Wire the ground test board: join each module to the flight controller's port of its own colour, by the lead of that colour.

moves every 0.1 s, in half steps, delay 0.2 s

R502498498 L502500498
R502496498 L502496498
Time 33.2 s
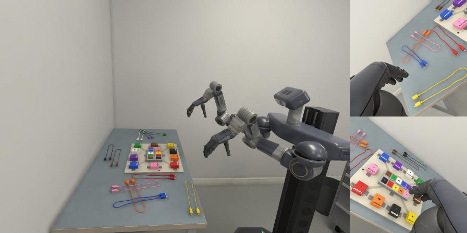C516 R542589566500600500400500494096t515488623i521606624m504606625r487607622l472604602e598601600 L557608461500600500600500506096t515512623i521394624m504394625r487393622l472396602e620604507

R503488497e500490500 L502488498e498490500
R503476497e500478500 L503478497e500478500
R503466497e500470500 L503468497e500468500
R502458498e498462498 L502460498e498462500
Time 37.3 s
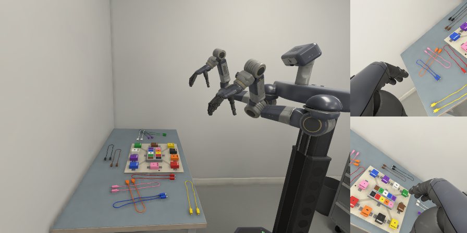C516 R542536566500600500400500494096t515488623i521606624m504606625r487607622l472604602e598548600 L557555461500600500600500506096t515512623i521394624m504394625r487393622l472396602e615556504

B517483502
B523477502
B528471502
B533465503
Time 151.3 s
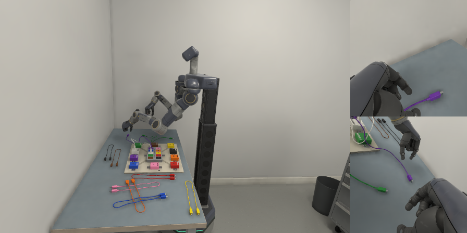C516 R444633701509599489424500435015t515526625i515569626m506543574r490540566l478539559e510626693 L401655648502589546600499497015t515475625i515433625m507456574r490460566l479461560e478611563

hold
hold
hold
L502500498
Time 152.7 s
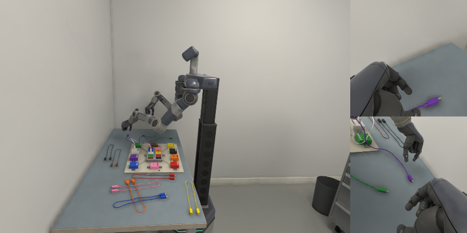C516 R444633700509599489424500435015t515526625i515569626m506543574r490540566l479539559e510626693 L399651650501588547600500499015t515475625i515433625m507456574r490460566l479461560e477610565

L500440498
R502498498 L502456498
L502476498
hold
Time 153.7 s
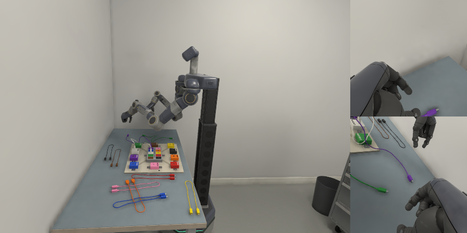C516 R444633700509599489424500435015t515526625i515569626m506543574r490540566l479539559e510626693 L399633650501588547600500499015t515475625i515433625m507456574r490460566l479461560e472606563

hold
hold
L501516504
L500534510
L501546515
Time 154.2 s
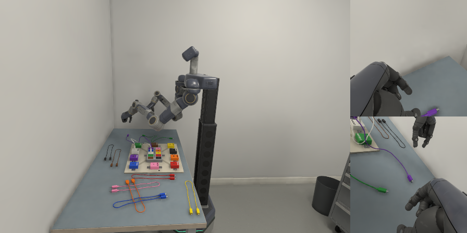C516 R444633700509599489424500435015t515526625i515569626m506543574r490540566l478539559e510626693 L399634650501588547600500499015t515475625i515433625m507456574r490460566l479461560e472606563

L498550516
L498552518
L498552516
L501552515500498502500
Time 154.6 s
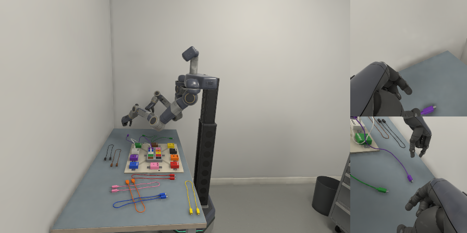C516 R444633700509599489424500435015t515526625i515569626m506543574r490540566l479539559e510626693 L398645653501588547600500499015t515475625i515433625m507456574r490460566l479461560e474607566

L501552515
L499554514
L499554514e496492526
L499550512502498500500
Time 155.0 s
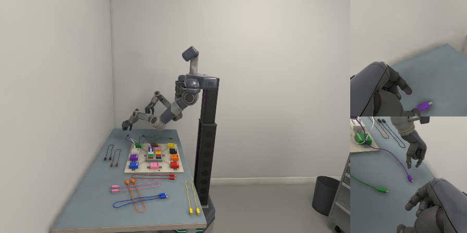C516 R444633700509599489424500435015t515526625i515569626m506543574r490540566l478539559e510626693 L398657657500589546600500500015t515475625i515433625m507456574r490460566l479461560e475608571

L500546508
L501538504
L502526502500498500500
L502512500
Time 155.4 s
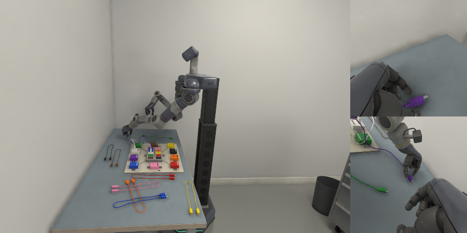C516 R444633700509599489424500435015t515526625i515569626m506543574r490540566l479539559e510626693 L397668660500588547600500500015t515475625i515433625m507456574r490460566l479461560e475607577

L502502498
hold
hold
Lt499494500i500505500
hold
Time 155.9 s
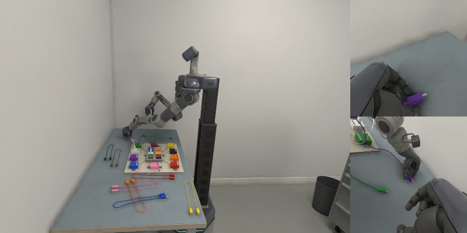C516 R444633700509599489424500435015t515526625i515569626m506543574r490540566l479539559e510626693 L397671660500588547600500501015t516475625i515433625m507456574r490460566l479461560e475606580

Li500506500
Lt499494500i500506500
Lt499494500i501506500
Lt499494500i501506500
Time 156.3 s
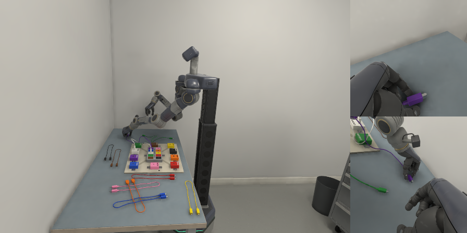C516 R444633700509599489424500435015t515526625i515569626m506543574r490540566l479539559e510626693 L397671660500588547600500501009t516471625i515437626m507456574r490460566l479461560e475606580

Lt499493499i501506500
Lt499492499i501506500
Lt499494498i501505498
Lt499489496i501510496m500500498r500500498l500500498
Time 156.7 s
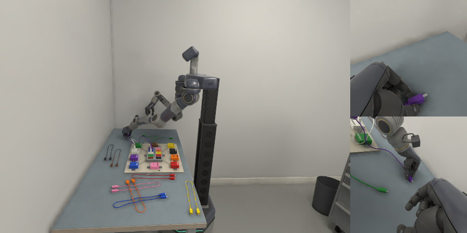C516 R444633700509599489424500435015t515526625i515569626m506543574r490540566l479539559e510626693 L397671661500588547600500501002t516467625i516443626m507456574r490460566l479461560e475606580

Lt500484494i502514493m500500497r500500497l501500497
Lt500483494i502515494m500500497
L503494495498506502500i503515494m500500497r500500497l501499497
L508478492496514501500m500500497r500500497
